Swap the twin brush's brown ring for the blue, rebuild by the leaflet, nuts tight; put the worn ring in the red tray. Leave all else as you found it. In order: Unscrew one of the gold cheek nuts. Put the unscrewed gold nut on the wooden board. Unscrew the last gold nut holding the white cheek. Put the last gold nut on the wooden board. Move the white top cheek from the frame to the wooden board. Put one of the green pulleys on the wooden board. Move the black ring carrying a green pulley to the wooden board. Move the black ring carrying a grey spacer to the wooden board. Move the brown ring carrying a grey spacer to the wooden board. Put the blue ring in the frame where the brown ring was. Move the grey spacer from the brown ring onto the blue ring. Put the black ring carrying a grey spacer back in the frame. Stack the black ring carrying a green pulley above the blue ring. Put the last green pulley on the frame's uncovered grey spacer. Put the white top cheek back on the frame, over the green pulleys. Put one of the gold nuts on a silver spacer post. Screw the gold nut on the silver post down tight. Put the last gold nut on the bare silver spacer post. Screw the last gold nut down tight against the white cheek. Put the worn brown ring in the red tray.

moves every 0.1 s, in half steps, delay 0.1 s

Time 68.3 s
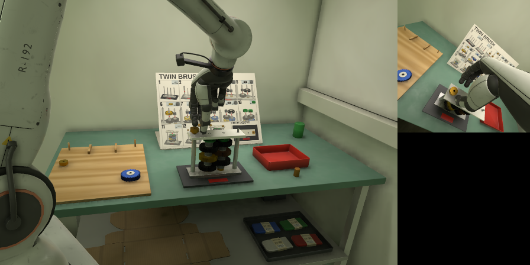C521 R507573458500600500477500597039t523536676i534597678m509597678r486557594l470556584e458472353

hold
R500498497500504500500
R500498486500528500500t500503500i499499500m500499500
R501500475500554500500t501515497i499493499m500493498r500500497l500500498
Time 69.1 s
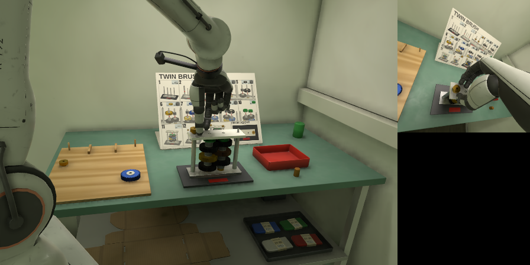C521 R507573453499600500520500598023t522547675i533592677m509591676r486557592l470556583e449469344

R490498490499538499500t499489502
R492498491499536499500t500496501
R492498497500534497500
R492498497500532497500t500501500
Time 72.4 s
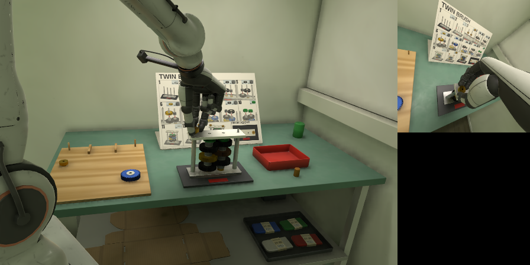C521 R502573452501600499536500593017t521548676i533587678m508587677r486559580l469559572e444467339

R501498499501460501500r499502499
R501498499501456501500
R500498497501454501500
R501498499500454503500
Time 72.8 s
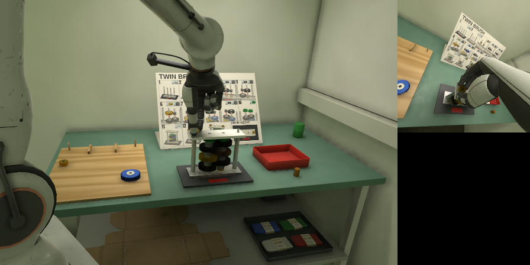C521 R502573452502600500505500600017t521548676i533587678m508587677r485561579l469559572e447468342

R500498500500452503500
R500500500500452503500
R501500499500452503500
R501498499500452503500
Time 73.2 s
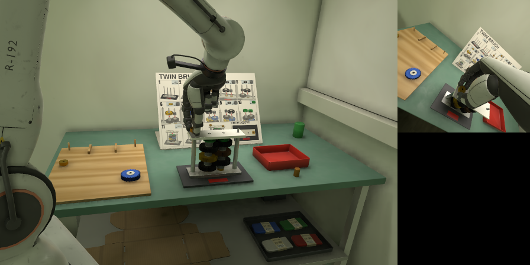C521 R503573452501600500469500595017t521548676i533587678m508587677r485561579l469559572e453470348

R500498497500452503500
R499498499500454503500
R500500500499454501500
R500500500499452501500
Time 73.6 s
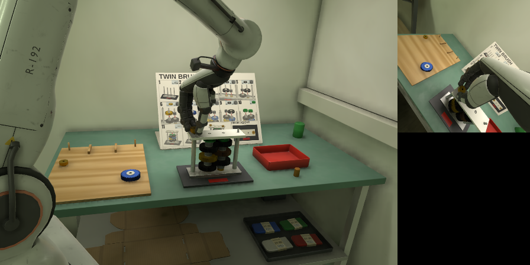C521 R503573452501600501438500578017t521548676i533587678m508587677r485561579l469559572e461473355

R499498499497456503500
R499498499497472503500
hold
hold
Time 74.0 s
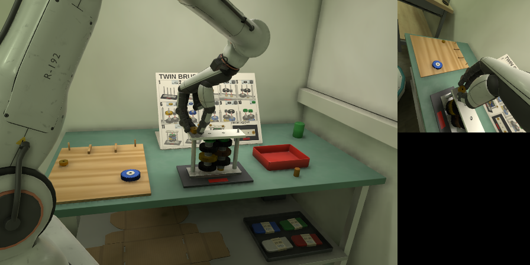C521 R503573452500600500419500559017t521548676i533587678m508587677r485561579l469559572e467478362

hold
R499498499500500500500t500515495m500492496
hold
hold
hold
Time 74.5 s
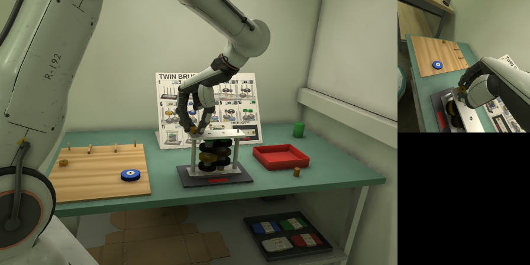C521 R503573452500600500419500559017t521548676i533587678m508587677r485561579l469559572e467478363

R500496497
R500492497
R500490497
R500490497
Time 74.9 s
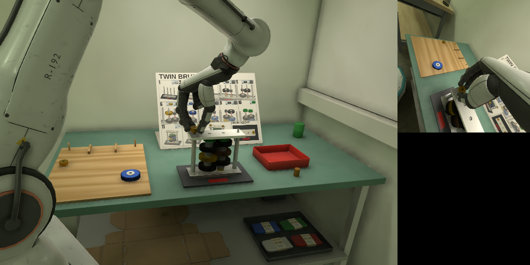C521 R503572452500600500419500559017t521548676i533586677m508587676r485561579l469559572e467478362

R500490497
R500488497
R499490499
hold
